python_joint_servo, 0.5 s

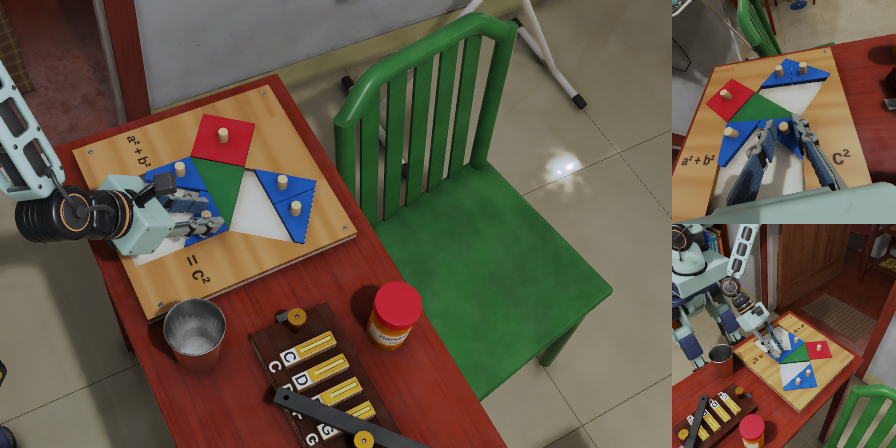R joints -40 53 -51 136 -35 -55 -130, 549 -16 40, 71 8 -70, 11 -99 0, 28. Torso joints 376. Camera 308 -559 1057, 35 37 -86, 84 -53 11
arm.servo_j([-0.692, 0.932, -0.883, 2.366, -0.606, -0.957, -2.274])
arm.gripper.move(0.028)
torso.move(0.376)

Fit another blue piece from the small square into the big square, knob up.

arm.servo_j([-0.706, 0.905, -0.900, 2.387, -0.620, -0.948, -2.277])
arm.gripper.move(0.031)
